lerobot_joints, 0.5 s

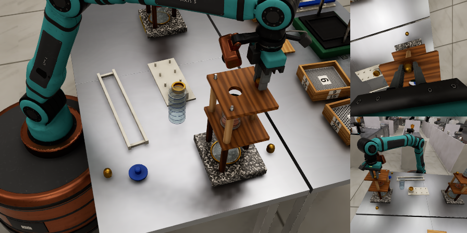R joints 59 21 66 0 94 144, 475 -684 314, 0 0 -100, -39 -92 0, 24. Base. Camera -143 -1150 1008, 39 54 -75, 81 -59 0
{"j1.pos": 58.8, "j2.pos": 20.6, "j3.pos": 65.6, "j4.pos": -0.1, "j5.pos": 93.7, "j6.pos": 143.9, "grip.pos": 22, "forward.pos": 0.0, "left.pos": 0.0, "turn_left.pos": 0.0}

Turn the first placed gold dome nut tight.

{"j1.pos": 58.8, "j2.pos": 20.6, "j3.pos": 65.6, "j4.pos": -0.1, "j5.pos": 93.7, "j6.pos": 168.1, "grip.pos": 35, "forward.pos": 0.0, "left.pos": -0.1, "turn_left.pos": 0.0}
